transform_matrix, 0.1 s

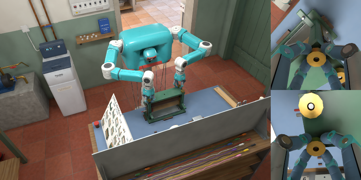R 517 -171 232, -1 -1 -100, 78 63 -1, 24, tips 0 -18 124, 19 0 124, 0 19 124, -18 0 124. L 460 99 231, 0 0 -100, -2 100 0, 24, tips 0 19 123, 18 0 124, 0 -18 124, -19 0 124. Base. Camera 1503 -507 1292, -72 18 -67, 31 95 -8
right matrix: -0.632 0.775 -0.007 0.517 0.775 0.632 -0.008 -0.171 -0.002 -0.010 -1.000 0.232; gripper: 0.024; thumb: 0.000 -0.018 0.124; index: 0.019 0.000 0.124; middle: 0.000 0.019 0.124; ring: -0.018 0.000 0.124
left matrix: -1.000 -0.025 0.001 0.460 -0.025 1.000 0.002 0.099 -0.002 0.002 -1.000 0.231; gripper: 0.024; thumb: 0.000 0.019 0.123; index: 0.018 0.000 0.124; middle: 0.000 -0.018 0.124; ring: -0.019 0.000 0.124
base: 0.000 0.000 0.000

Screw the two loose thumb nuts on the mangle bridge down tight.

right matrix: -0.648 0.762 -0.007 0.518 0.762 0.648 -0.010 -0.170 -0.003 -0.012 -1.000 0.232; gripper: 0.008; thumb: 0.000 -0.013 0.122; index: 0.012 0.000 0.121; middle: 0.000 0.012 0.122; ring: -0.012 0.000 0.121
left matrix: -0.999 -0.048 0.000 0.460 -0.048 0.999 0.003 0.100 0.000 0.003 -1.000 0.230; gripper: 0.008; thumb: 0.000 0.014 0.121; index: 0.010 0.000 0.119; middle: 0.000 -0.009 0.119; ring: -0.010 0.000 0.120
